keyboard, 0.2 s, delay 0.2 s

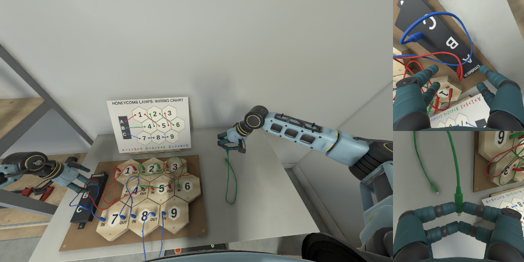R 138 517 365, -34 94 9, -94 -34 -1, 5, tips 18 -10 107, 19 11 107, -19 5 107, -19 -5 107. L -478 571 225, 14 98 15, -76 1 64, 71, tips 19 44 131, 19 -44 131, -19 -44 131, -19 44 131. Base. Head -5 48. Camera 671, 0 74 67, 100 0 0

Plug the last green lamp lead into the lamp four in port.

R> d14 r48 s2 k9 e13 j13 x5 L> d1 r17 s1
